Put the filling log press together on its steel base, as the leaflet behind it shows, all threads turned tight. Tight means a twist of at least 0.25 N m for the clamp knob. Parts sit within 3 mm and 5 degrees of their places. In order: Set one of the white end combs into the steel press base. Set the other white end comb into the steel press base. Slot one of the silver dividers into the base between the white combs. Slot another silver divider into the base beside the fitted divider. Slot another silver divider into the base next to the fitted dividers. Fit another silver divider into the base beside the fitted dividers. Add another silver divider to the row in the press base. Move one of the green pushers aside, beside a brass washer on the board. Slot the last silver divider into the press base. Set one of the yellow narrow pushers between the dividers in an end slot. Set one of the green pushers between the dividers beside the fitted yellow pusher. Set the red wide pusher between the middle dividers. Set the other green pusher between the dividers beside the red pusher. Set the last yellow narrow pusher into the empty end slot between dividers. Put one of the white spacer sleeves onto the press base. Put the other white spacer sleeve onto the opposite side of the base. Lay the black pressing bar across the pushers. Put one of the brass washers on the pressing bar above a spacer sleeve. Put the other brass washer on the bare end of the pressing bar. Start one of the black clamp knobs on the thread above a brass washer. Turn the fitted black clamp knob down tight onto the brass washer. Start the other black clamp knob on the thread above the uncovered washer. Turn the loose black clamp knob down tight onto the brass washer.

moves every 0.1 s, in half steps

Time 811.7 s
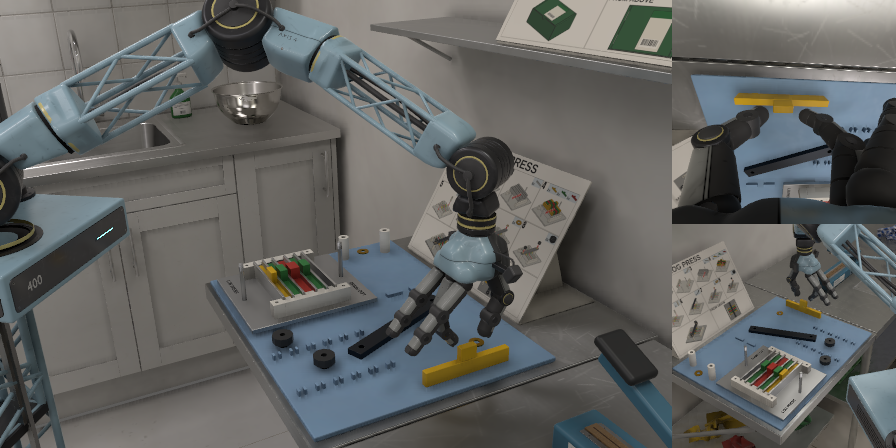C522 R548652498495600499409495459041t500467676i530625657m500531678r470624657e460532549

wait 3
R498510500
R496520501
R496524501500502498500
R498522502
R498518502
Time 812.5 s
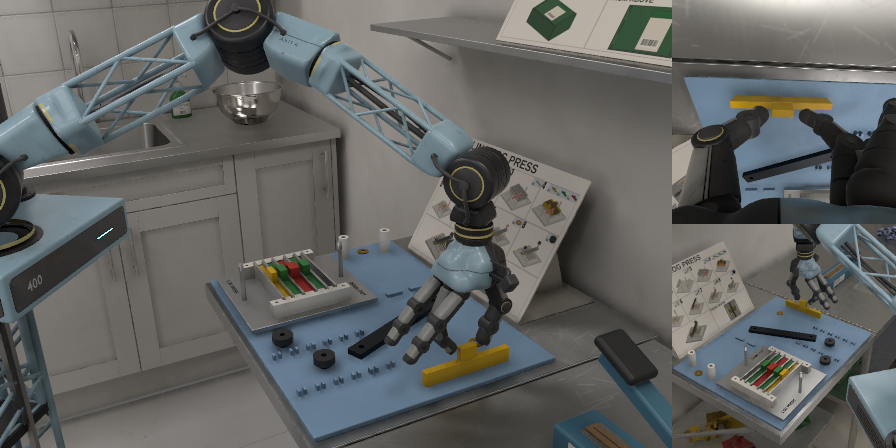C522 R547657498496600499409496460041t500467676i530625657m500531678r470624657e460534550

R500514500t500502500m500498500
R500510498t500505500m500494500
R500506500t500505500
R500504500t500505500m500494500
Rt500505500m500494500
